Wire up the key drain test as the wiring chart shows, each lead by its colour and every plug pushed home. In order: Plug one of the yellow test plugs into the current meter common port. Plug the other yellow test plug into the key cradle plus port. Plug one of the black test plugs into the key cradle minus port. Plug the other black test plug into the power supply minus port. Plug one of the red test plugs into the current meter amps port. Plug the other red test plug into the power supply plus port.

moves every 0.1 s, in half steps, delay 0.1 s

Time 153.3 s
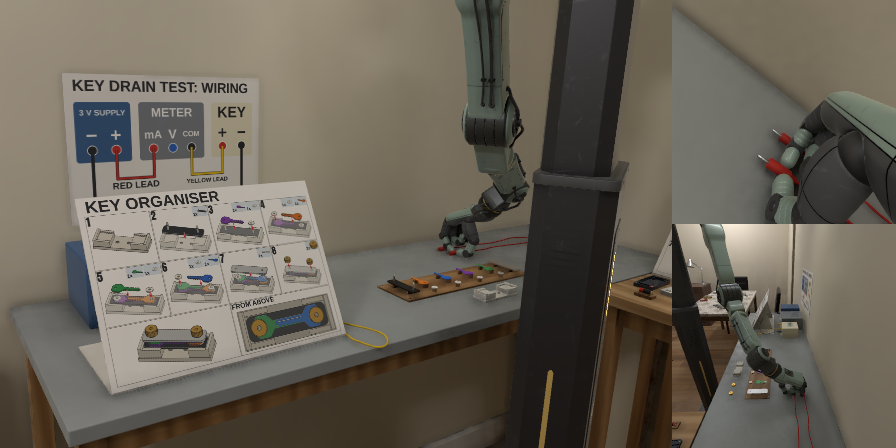C514 R584619658494599509444489582001t522540628i524568631m508552589r487549580e576522564

Rt500500499i500499499
Rt501502499i501497498m500500498r500500498
Rt501504498i501494497m500500496r500500496
hold
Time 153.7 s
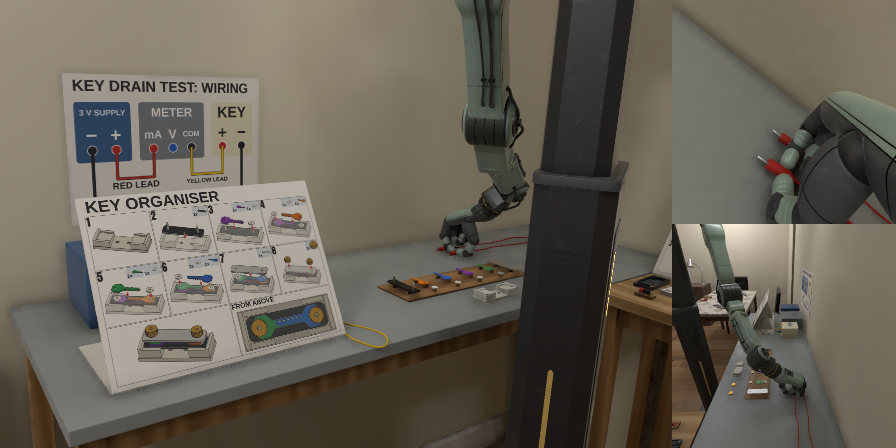C514 R584619658494599509444489582000t522541628i525567630m508553588r487549579e576522564

Rt501505498m500500496r500500496
Rt500505498m500500496r500500497
Ri501495498m500500496r500500497
Rt500506498m500500496r500500497
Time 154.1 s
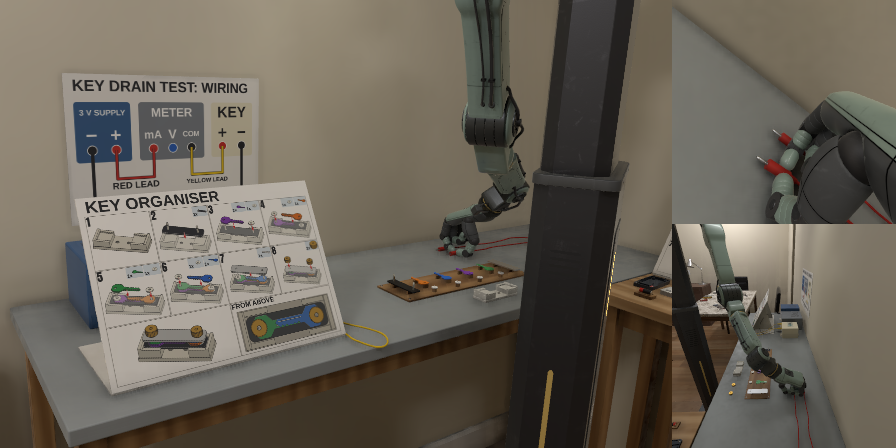C514 R584619658494599509444489582000t522541628i525566630m508553583r487549574e576522564

R500496500t501512494i502489494m500500496r500501497
R500488500t503520490i504482489m500501497r500501497
R500482500t504523487i505479486m500501497
R500478500i505478485r500501498
